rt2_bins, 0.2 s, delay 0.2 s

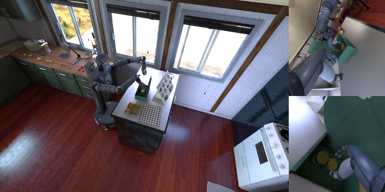R 619 23 69, 0 -14 -99, 100 0 0, 55, tips 15 11 124, 24 82 125, 6 82 125, -10 40 64, -21 39 58. L 582 265 164, 41 -20 -89, 8 98 -18, 45, tips 15 -17 124, 21 -76 125, 4 -76 125, -12 -77 121, -28 -79 109. Base. Camera 884 -1241 1327, -13 67 -73, 97 23 4

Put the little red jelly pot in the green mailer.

0 121 101 137 128 128 128 87 128 128 128 128 128 128 128 128 128 128 128 128 128 128 128 128 128 128 128 128 128 135 128 128 128 128 128 128 128 128 128 128 128 128 128 128 128 128 128 128
